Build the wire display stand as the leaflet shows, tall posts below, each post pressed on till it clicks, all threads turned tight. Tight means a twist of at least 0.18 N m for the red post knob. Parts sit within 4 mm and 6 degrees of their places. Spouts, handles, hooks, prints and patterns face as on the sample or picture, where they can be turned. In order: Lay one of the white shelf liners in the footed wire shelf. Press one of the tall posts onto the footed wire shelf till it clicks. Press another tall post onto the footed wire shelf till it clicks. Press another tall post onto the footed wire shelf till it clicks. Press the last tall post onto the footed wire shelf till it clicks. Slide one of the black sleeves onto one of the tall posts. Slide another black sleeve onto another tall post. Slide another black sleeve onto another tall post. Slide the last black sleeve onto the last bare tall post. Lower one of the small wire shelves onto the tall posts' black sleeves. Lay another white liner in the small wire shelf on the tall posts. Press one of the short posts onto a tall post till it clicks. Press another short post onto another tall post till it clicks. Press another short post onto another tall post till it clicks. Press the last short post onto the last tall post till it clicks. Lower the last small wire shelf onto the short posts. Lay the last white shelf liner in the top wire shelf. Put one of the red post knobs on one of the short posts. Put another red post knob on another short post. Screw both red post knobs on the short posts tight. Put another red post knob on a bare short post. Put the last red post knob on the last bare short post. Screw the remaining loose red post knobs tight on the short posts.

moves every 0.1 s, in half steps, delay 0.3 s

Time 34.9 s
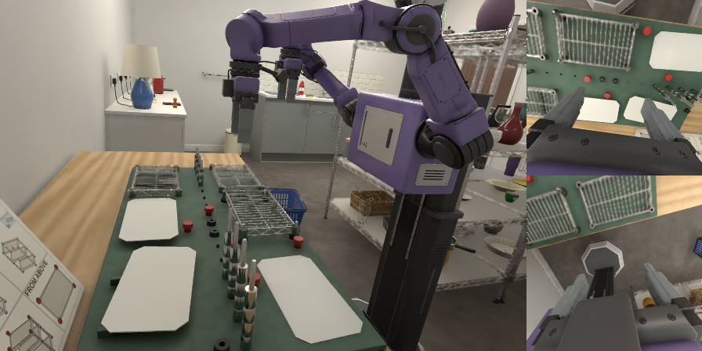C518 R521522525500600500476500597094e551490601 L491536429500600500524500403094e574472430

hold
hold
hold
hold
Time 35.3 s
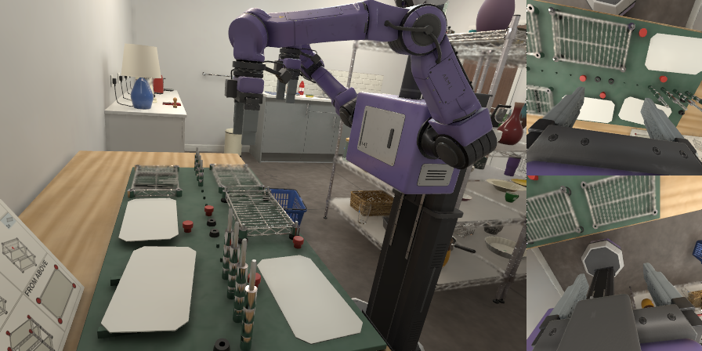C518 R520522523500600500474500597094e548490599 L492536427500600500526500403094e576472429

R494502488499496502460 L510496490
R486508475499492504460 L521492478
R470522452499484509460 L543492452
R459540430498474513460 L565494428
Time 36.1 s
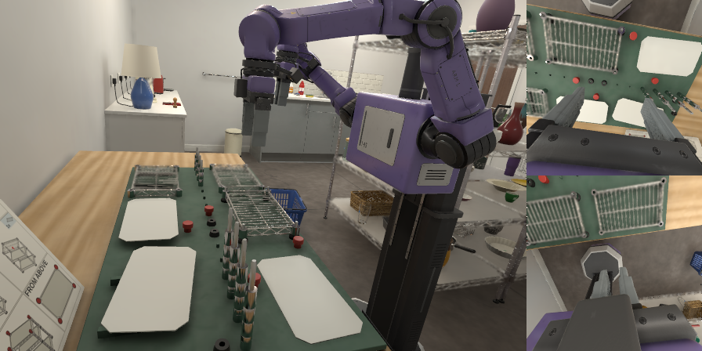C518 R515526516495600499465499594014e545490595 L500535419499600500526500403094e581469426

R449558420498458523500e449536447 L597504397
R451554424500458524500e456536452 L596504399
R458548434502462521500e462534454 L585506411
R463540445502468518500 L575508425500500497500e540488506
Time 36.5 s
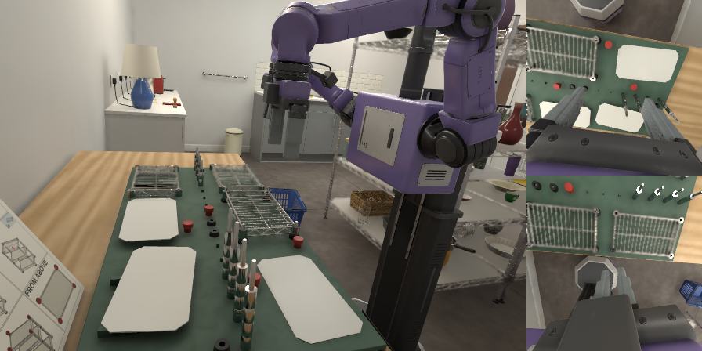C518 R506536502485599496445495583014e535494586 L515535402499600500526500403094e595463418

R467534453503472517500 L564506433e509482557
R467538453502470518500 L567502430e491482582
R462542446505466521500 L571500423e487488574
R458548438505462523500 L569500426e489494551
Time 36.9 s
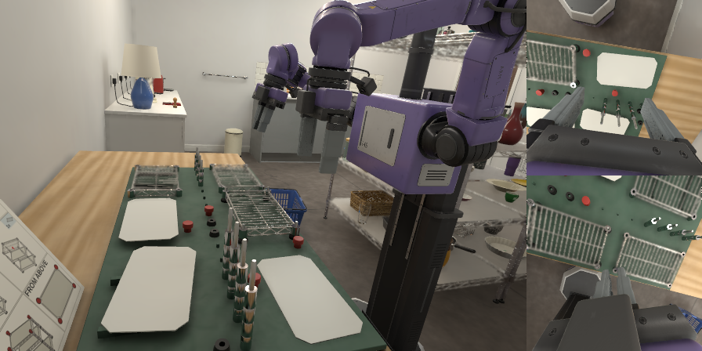C518 R500544491475597493430487570014e528499578 L529537388500600501525501403094e606461412

R457548433507460525500 L555502439e489498534
R456550430509460526500 L536502459e491500520
R454550433510460527500 L518502481500500500500e494500513
R453552435510462527500
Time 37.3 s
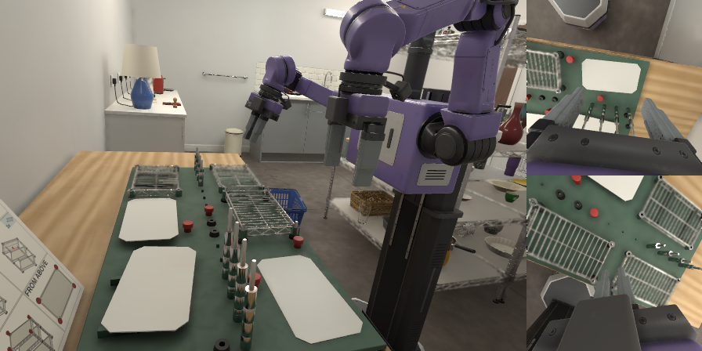C518 R493551482466594490420477555014e524504571 L540537376500600500525500403094e605458424

R453552435513462526500
R452554432513462526500
R452554429515462528500
R450556428515464528500
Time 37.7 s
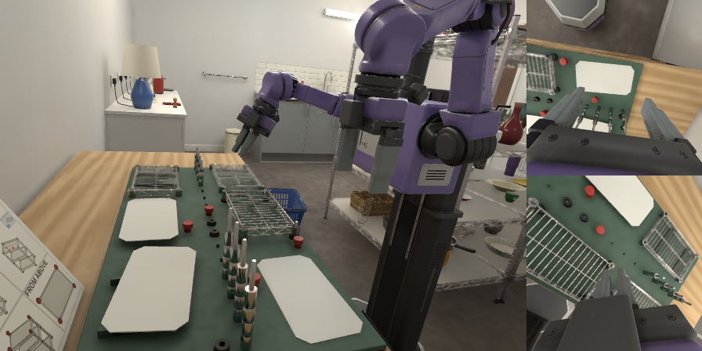C518 R486559471456589487414462535014e521511563 L543537373500600500526500403094e603458426

R447558429516464529500e496544433
R444560426518464530500e500546431
R441564424518466530500e503550426
R438566422519468528500e509550421
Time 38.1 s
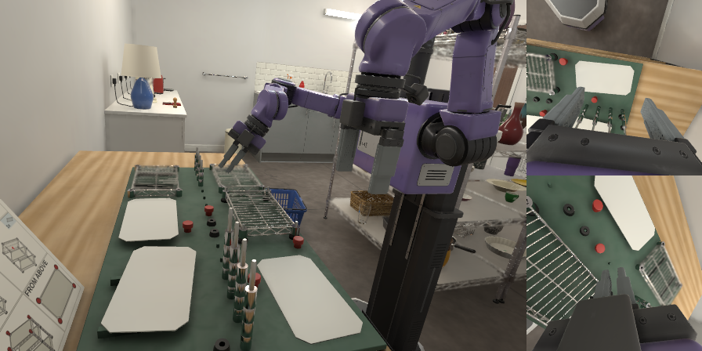C518 R478568460446583484416448513014e519516553 L543537373500600500526500403094e603458426

R436568423518470527500
R443560438515476523500 L500500500
R453544455510482517500
R470526476
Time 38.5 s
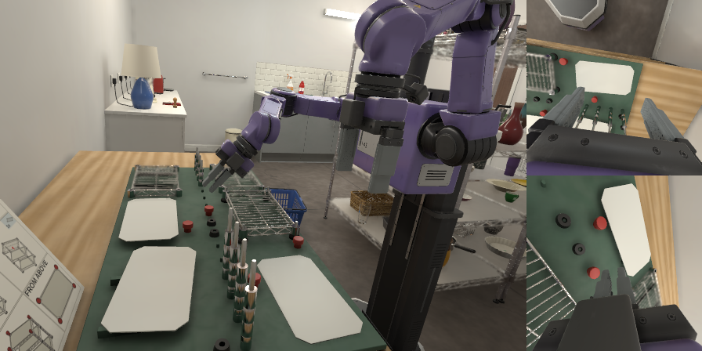C518 R468578447437576482424435492014e519524541 L543537373500600500526500403094e603458426

R484512488
R492504497500498503500
hold
hold
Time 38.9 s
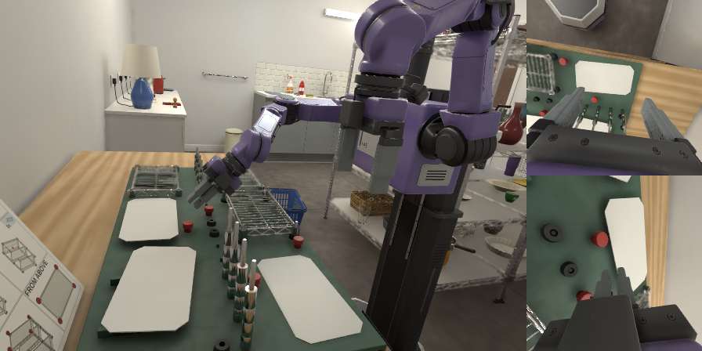C518 R461586440433571480431430481014e522530530 L543537373500600500526500403094e603458426

hold
R493508500
R485520497
R475532494
R467538491
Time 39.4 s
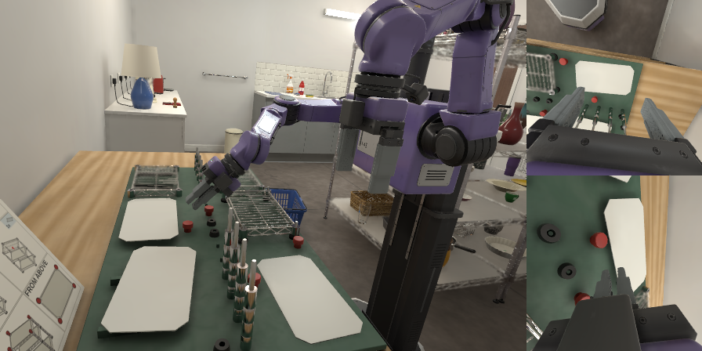C518 R461586440432571480432429480014e522530530 L543537373500600500526500403094e603458426

R467532491
R471522492
R477514494
R479510495
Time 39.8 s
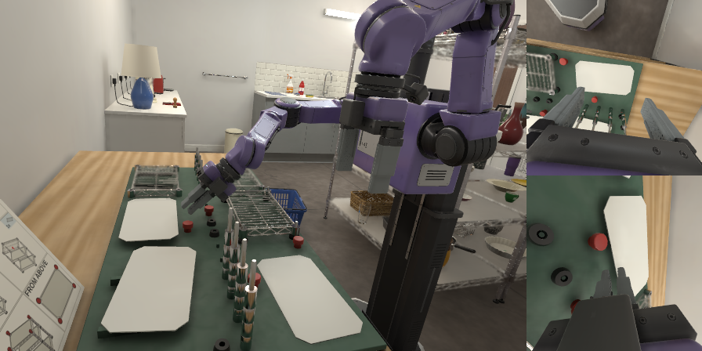C518 R457590439432571480432429480014e523532527 L543537373500600500526500403094e603458426

R479510495
R481508496
R488504496
R494502498
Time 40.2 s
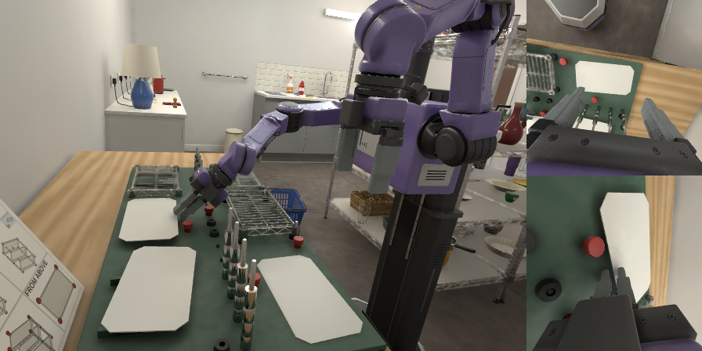C518 R453593438432571480432429480014e525535523 L543537373500600500526500403094e603458426

hold
hold
hold
R500500500500500500487
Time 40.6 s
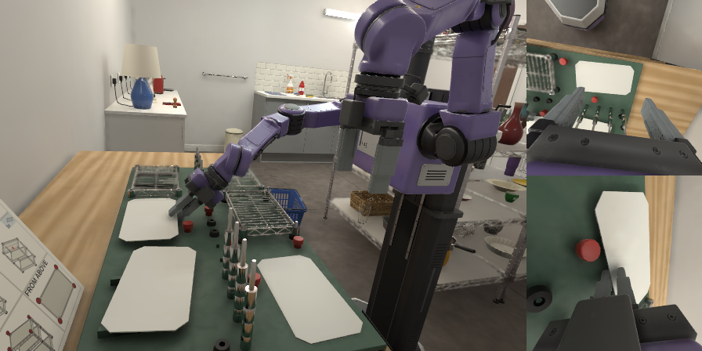C518 R451594437432571480432429480014e526536520 L543537373500600500526500403094e603458426

hold
hold
hold
hold
hold
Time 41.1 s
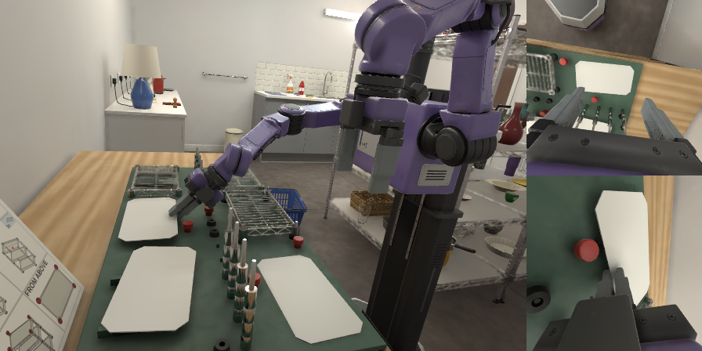C518 R450594437432570480433429480009e526536520 L543537373500600500526500403094e603458426

hold
R500496500e500506500
R500484500
R500462500
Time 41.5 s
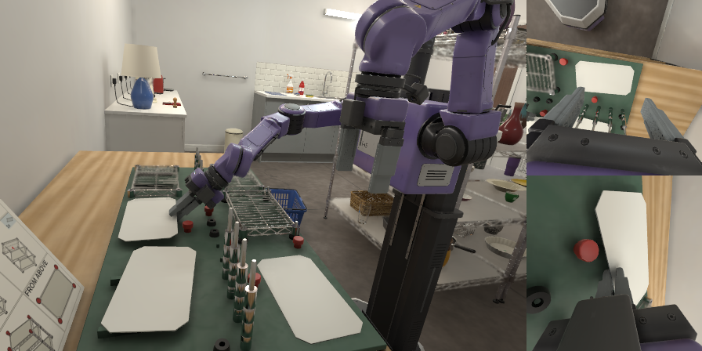C518 R450594437431569480434428480009e526536520 L543537373500600500526500403094e603458426

R502442501
R502426501
R502418501
R502418501e493464510
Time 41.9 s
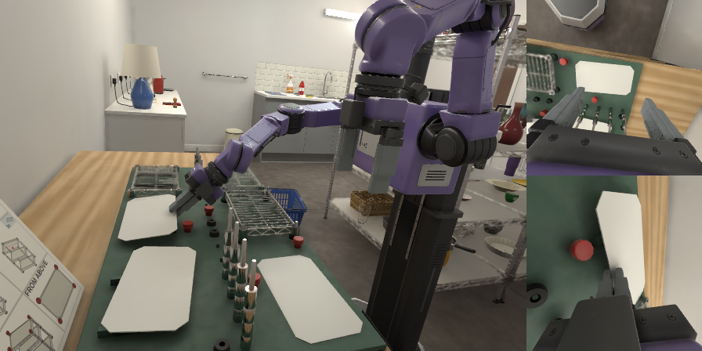C518 R450590437431569480433428480007e526536521 L543537373500600500526500403094e603459426

R503422502e496470512
R515434506
R530444509
R555452516
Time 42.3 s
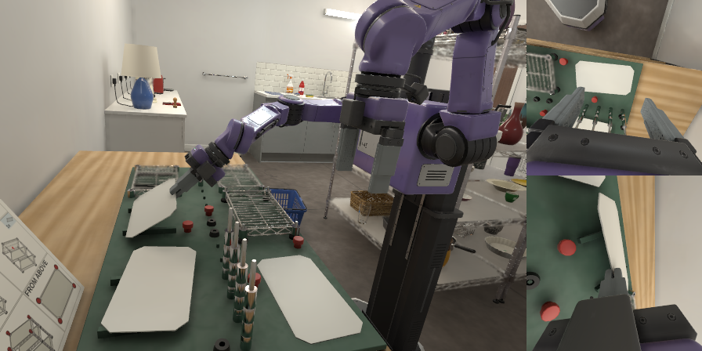C518 R450577437431570480433428480002e525529523 L543537373500600500526500403094e603459426

R580458525e481466558
R600464531e482466563
R612470535e486464561
R617478536e491466555
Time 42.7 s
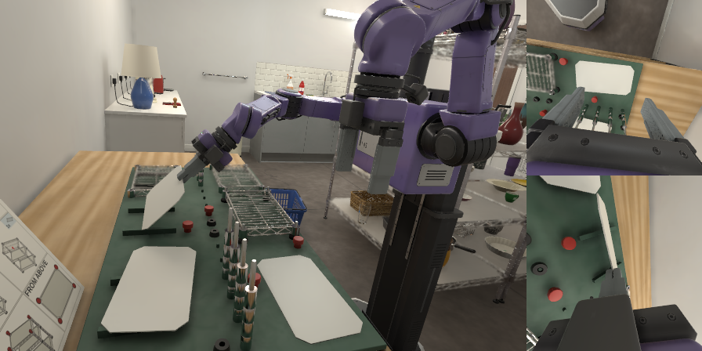C518 R456568438432571480432429480001e523524527 L543537373500600500526500403094e603458426

R620482535e495466545
R621488536e498468538
R621492536e501468530
R621494536e504466522
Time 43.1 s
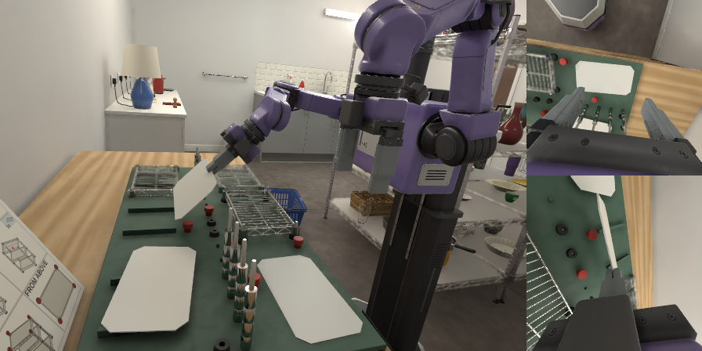C518 R474563444432570480432429480001e520518537 L543537373500600500526500403094e603458426

R620500535e505468518
R609504533e507472505
R594510530e506476502
R568516521e505484496
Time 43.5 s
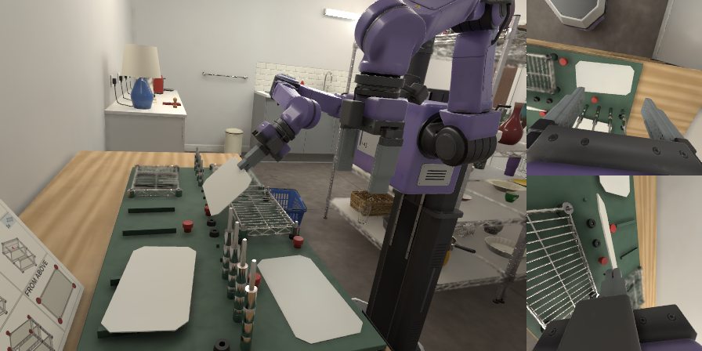C518 R493561450432570479432429480001e520513543 L543537373500600500526500403094e603458426

R544516514e503492495
R524514507
hold
hold
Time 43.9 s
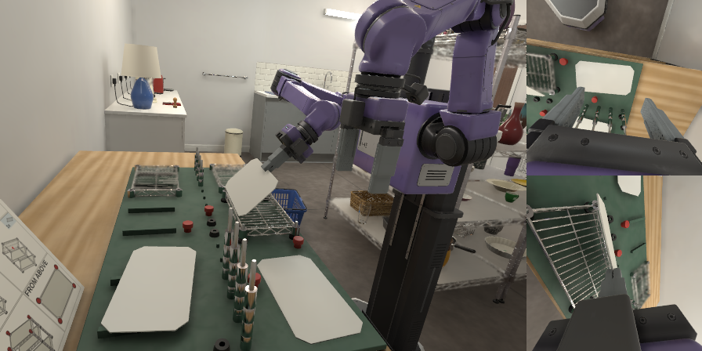C518 R508563454432570480432429480001e521509544 L543537373500600500526500403094e603458426

hold
hold
R500506500
R500514500
R500522500
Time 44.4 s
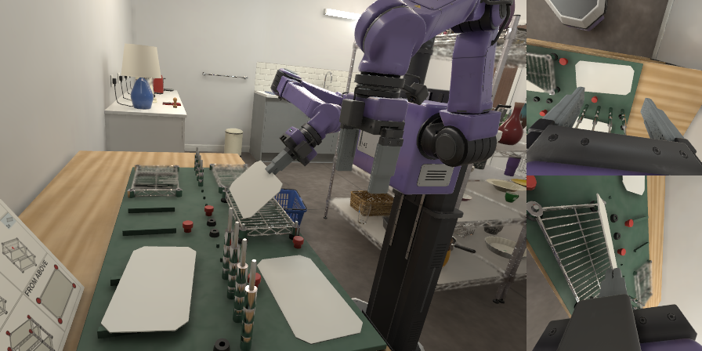C518 R510564455432571480432429480001e521509544 L543537373500600500526500403094e603458426

R500524500
hold
R500508500502500501519
hold
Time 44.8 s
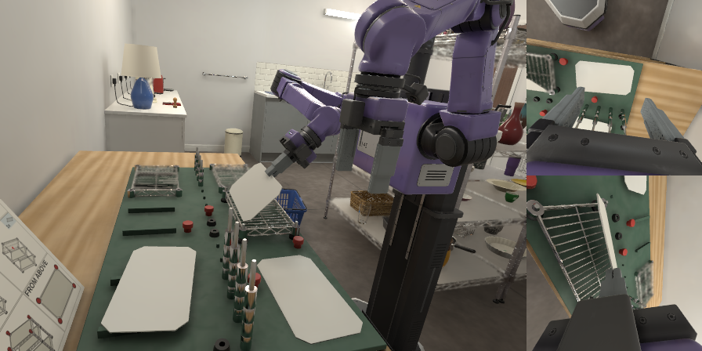C518 R510567455432571480432429480001e521509543 L543537373500600500526500403094e603458426

hold
R500500500
R500502500
R506512502501500496500
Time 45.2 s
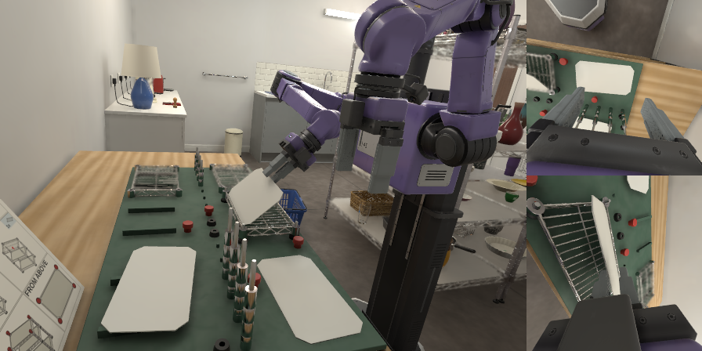C518 R510568454432571480432429480020e521510543 L543537373500600500526500403094e603458426

R514524505501500491500e495514504
R524540507504500483500e493522503
R529552508507500476500e493530500
R529562508508500471500e493534500
R526566508509500470500e492536504
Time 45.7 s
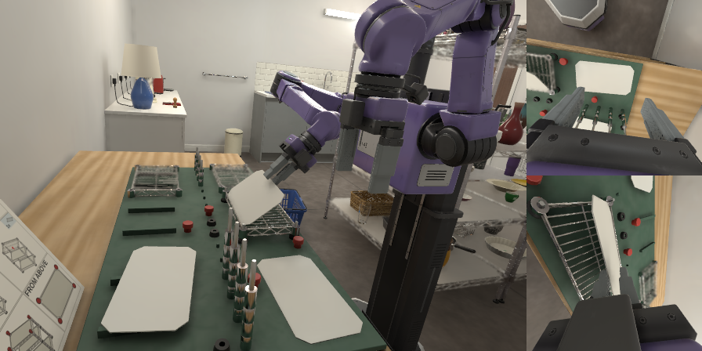C518 R511571455434573481430431479020e521511542 L543537373500600500526500403094e603458426

R520562507510500465500e494536501
R518554505511500464500e494538505
R513536502512500459500
R512520504512500459500
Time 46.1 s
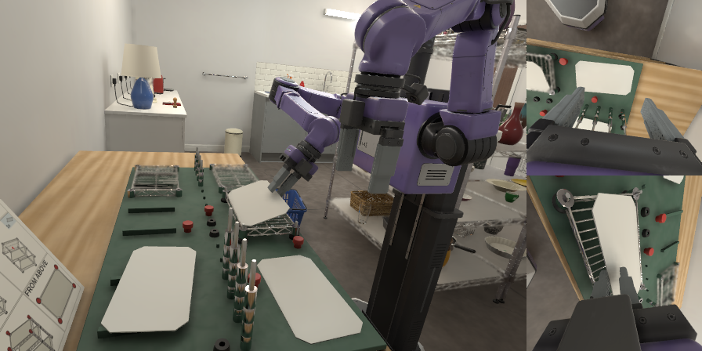C518 R516581456446583484421444476020e520516542 L543537373500600500526500403094e603458426

R509496504509500463500
R510474502507500469500
R508444503506500477500
R506426502504500483500e504466501
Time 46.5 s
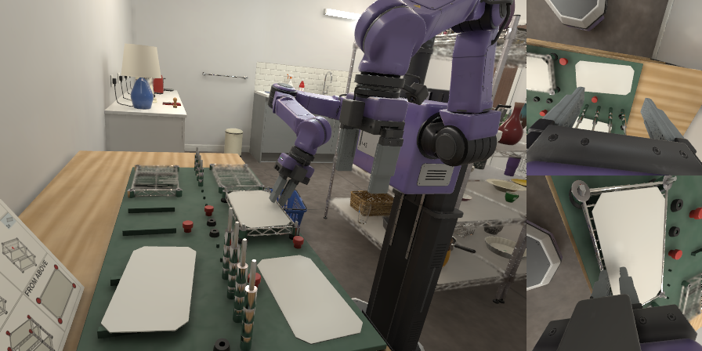C518 R518587457466594491410465473020e519521543 L543537373500600500526500403094e603458426

R504426501e505466503
R503442500502500494500e504474501
R502464501
hold
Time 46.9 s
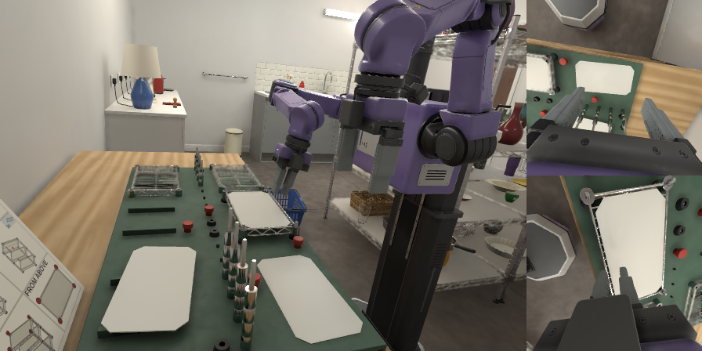C518 R519578457478597494407477472020e519517543 L543537373500600500526500403094e603458426

hold
hold
hold
R498492510 L488500504499498502460
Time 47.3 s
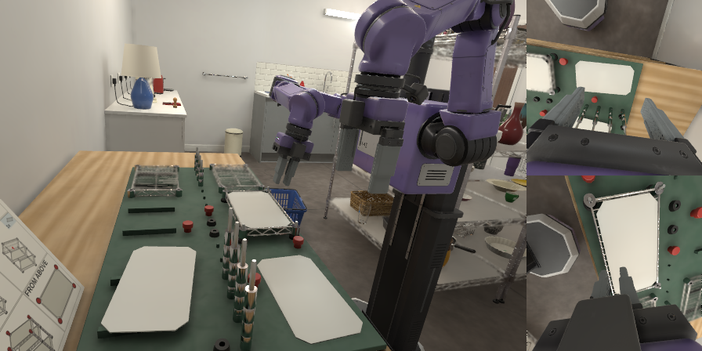C518 R519572457480598494406479472020e520514544 L543537373500600500526500403094e603458426

R494482523 L473502508498494503460
R486468551 L445510515495486504460
R478458580e500484583 L421520522493478507482
R472452602e503488603 L399532529490470510500
R468450615 L388538531488466514500
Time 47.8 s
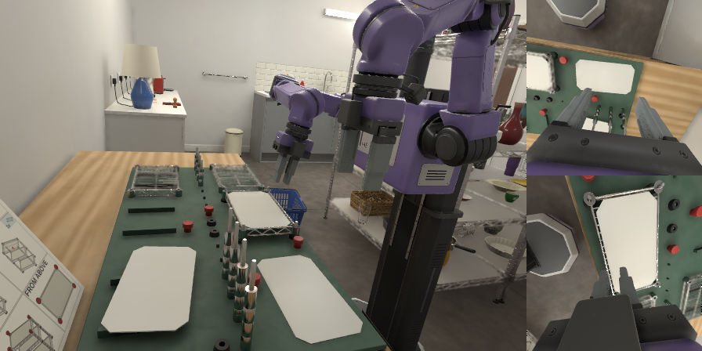C518 R519571458480598494406479472020e520513545 L542537373499600500526500404058e602458426

R468450622 L383540530488462516500
R468450625e528490620 L384542529490460518500
R468450625e535496617 L384546529492460519500
R468452625e541502615 L386548530492460519500
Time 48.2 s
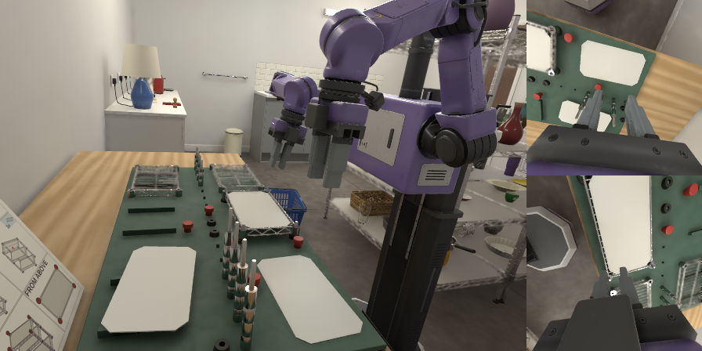C518 R515564473480598494406479472020e520511560 L527542377495600495540497409040e593462430

R467452623e548504609 L390552528492464519500
R467454626e554508604 L398552526493468517500e441548510
R467452626e559510598 L421546518495478514500e456540501
R467452626e561512590 L447536509496486509500e471528496
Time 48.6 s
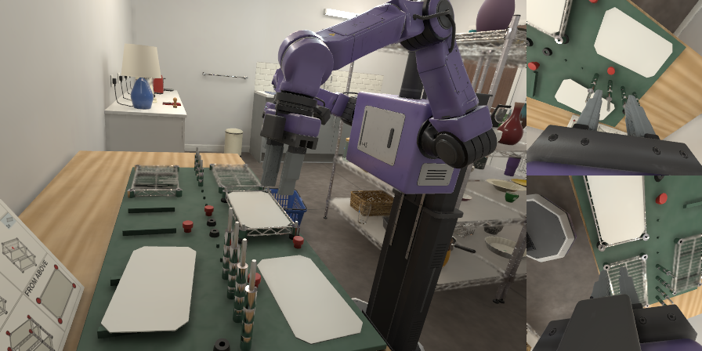C518 R510555493480598494406479472020e525510580 L508549381488598487560497420040e580468434

R468452625e563512581 L473522503498492506500
R468454625e561518573 L487510501
R468456622
R471458614
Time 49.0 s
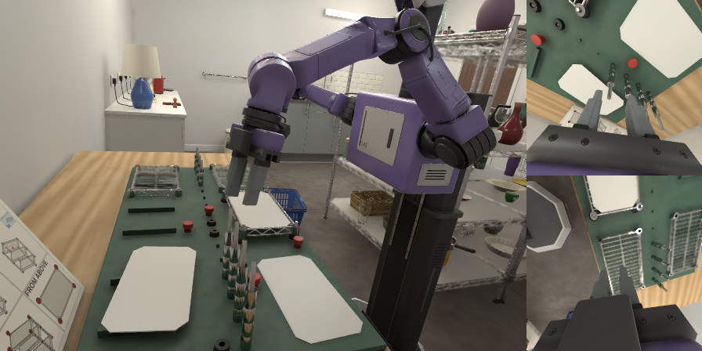C518 R504548513480598494406479472020e534511596 L494557385483597482571499430040e572476435

R475466590
R483476566
R491486537
R495494518
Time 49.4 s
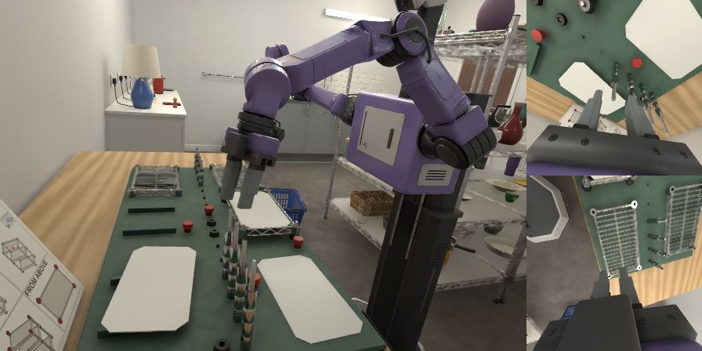C518 R499540533480598494406479472020e544514608 L493558385482597482573500431040e571477435

hold
hold
hold
hold
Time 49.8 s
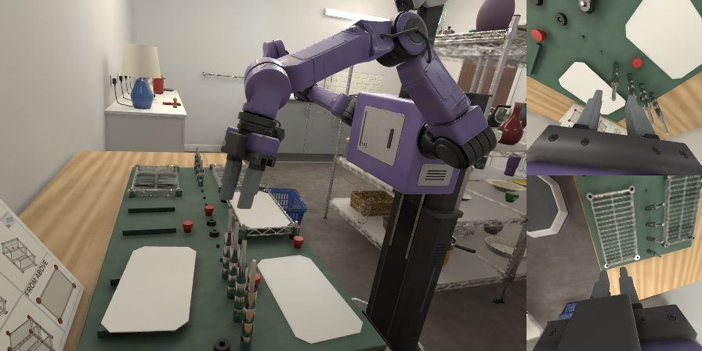C518 R497537541480598494406479472020e548515611 L493558385482597482572500431040e571477435

L500510500
L498524496
L495546494
L491564491
L491578491
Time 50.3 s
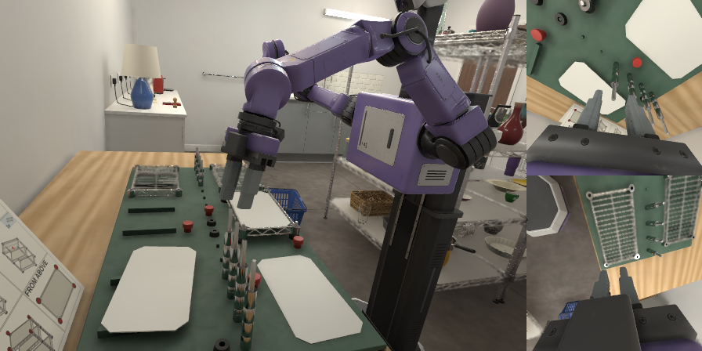C518 R497537541480598494406479472020e548515611 L493558385482597482572500431040e571477435

L490580490
L491570491
L493554493
L496540495
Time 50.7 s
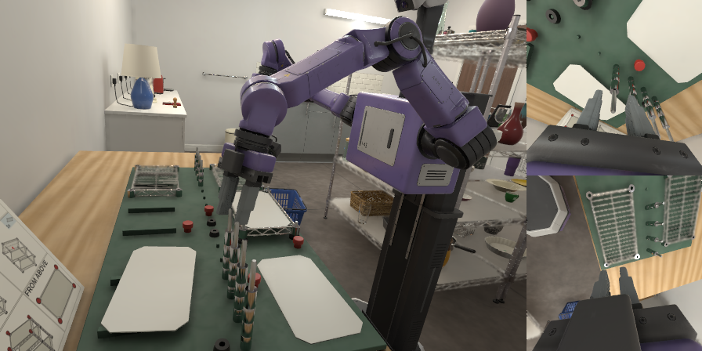C518 R497537541480598494406479472020e548515611 L492567384482597482573500431040e567480433

L498528496
L500518497
hold
hold
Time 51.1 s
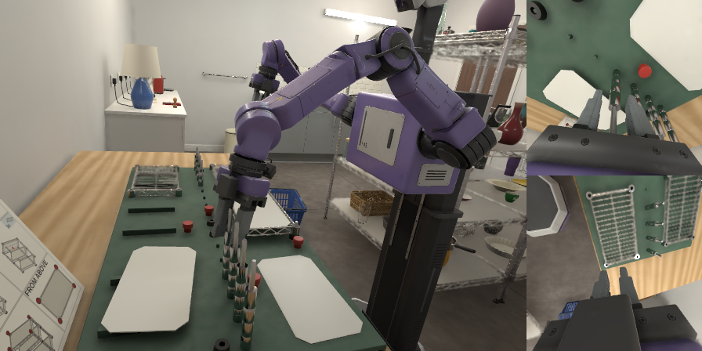C518 R496537541480598494406479472020e548515611 L490577382482597482573500431040e564485431

L500500500
L500500500500500500460
hold
hold
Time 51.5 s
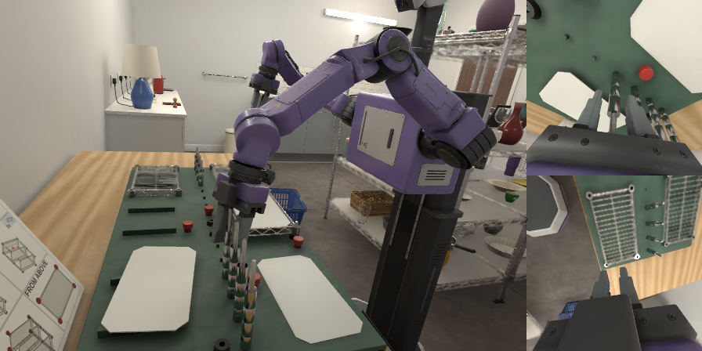C518 R496537541480598494406479472020e548515611 L490580382482597482572500431040e563486430

hold
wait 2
L500486500
L500470503
L498450513
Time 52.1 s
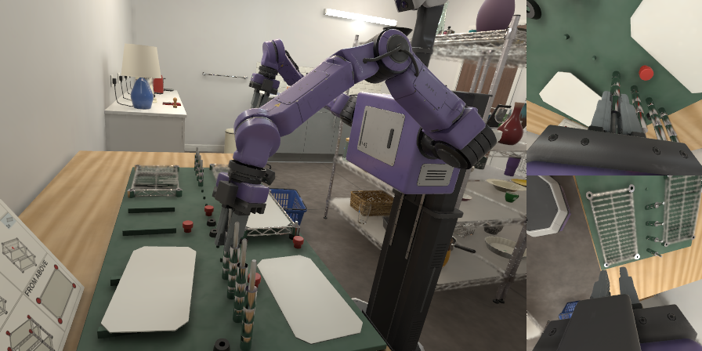C518 R497537541480598494406479472020e548515611 L490580382482597482572500431016e563486430

L496438529498502499500
L493436561498506499500e525466530
L489440592500508500500e532462527
L486450617500508500500e534462524
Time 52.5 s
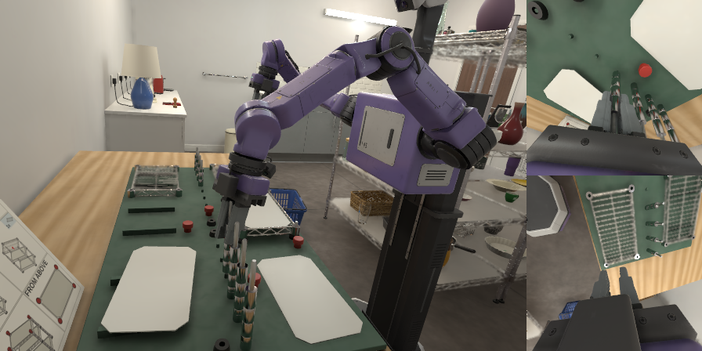C518 R496537541480598494406479472020e548515611 L490575383482597482572500431016e564484431

L483458628500510500500e532466517
L484466633500510500500e526474511
L482472637500512500500e520480507
L482476637502512501500e514488508
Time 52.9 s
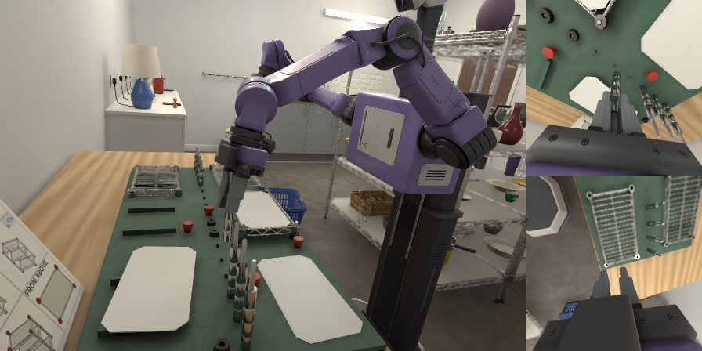C518 R497537541480598494406479472020e548515611 L488565398482597482570500428016e569479436

L481480638502514501500e508494510
L483484639502514501500e499502509
L483486639500512500500e492508511
L483490639500512500500e485514511
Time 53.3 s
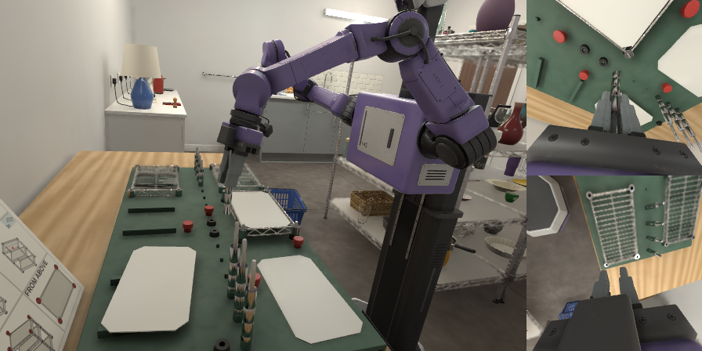C518 R497537541480598494406479472020e548515611 L485561420480596483565499424016e573475438

L484492638501512498500e479522509
L484496638503512500500e471530509
L484500638502510501500e466540510
L484508633502510501500e462548512
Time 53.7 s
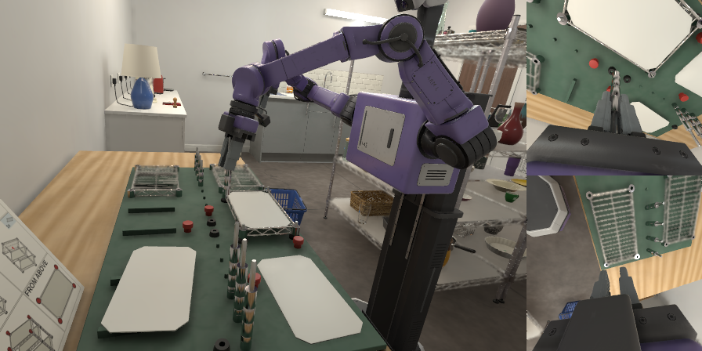C518 R497537541480598494406479472020e548515611 L482559443479596484559499419016e572476440

L484514623502508501500e458554514
L488520594502506501500e463550511
L492522563e472540505
L497516532e483524500
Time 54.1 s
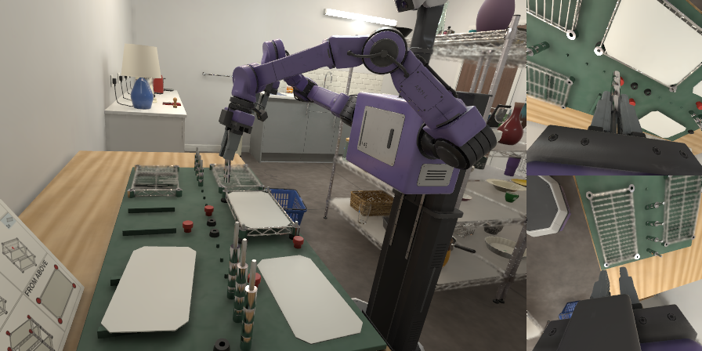C518 R497537541480598494406479472020e548515611 L479559465479597485554499416016e567482442

R501498498 L500508514500502500500
hold
hold
L500500500
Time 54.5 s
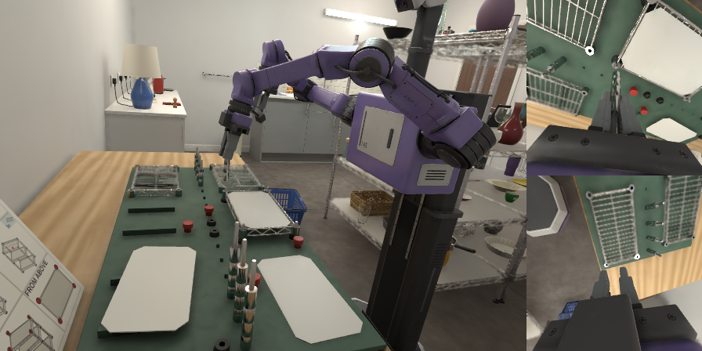C518 R496537541480598494406479472020e548515611 L478562475478597486553500415016e562489443

hold
L500504500
L503512500
L504520501
L504526501
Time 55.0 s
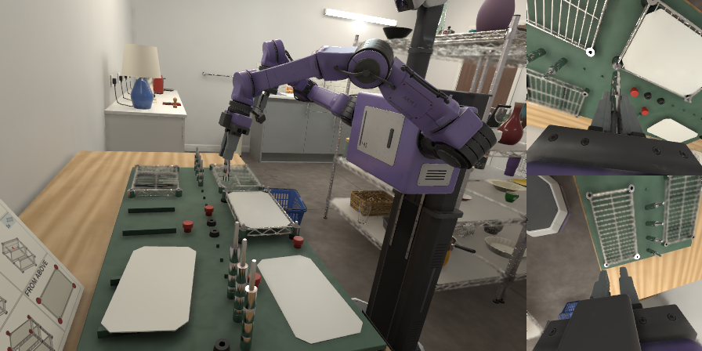C518 R496537541480598494406479472020e548515611 L478563476478597486552500415016e561489443

L502526501
L502524501502500501500
L502518501
L500514500
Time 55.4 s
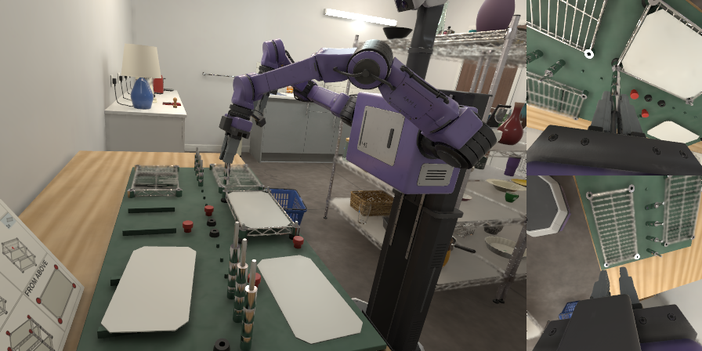C518 R497537541480598494406479472020e548515611 L478566476478597486552500415016e561490444

L500510500
hold
hold
hold
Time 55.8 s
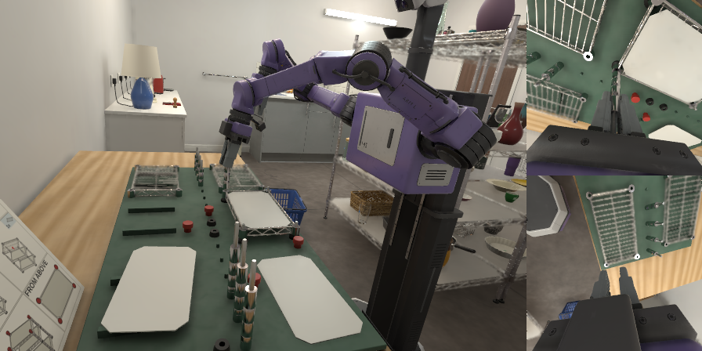C518 R497537541480598494406479472020e548515611 L478569476478597487552500415016e561491444

L501500498
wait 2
L500506500e496506495
L500512500e491512491
L500520500e490514490
L500522500e490514490
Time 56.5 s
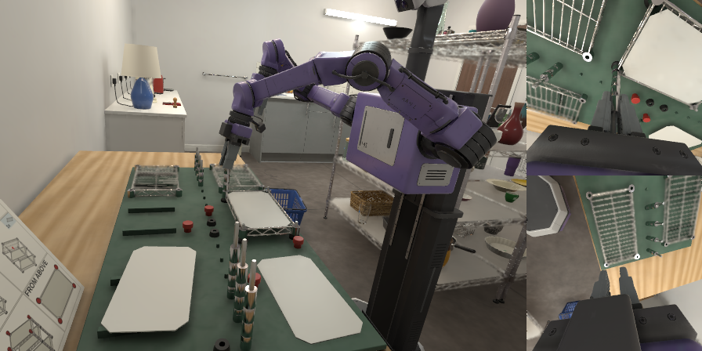C518 R497537541480598494406479472020e548515611 L478570476478597487552500415016e560491444

L500528500e490514493
L500534500
hold
hold
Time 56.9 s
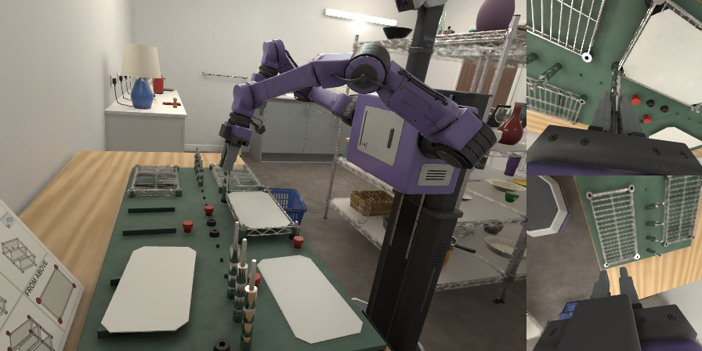C518 R497537541480598494406479472020e548515611 L478571476477596487552501415016e559492442

hold
L500516500
L500500500
L500498500
hold
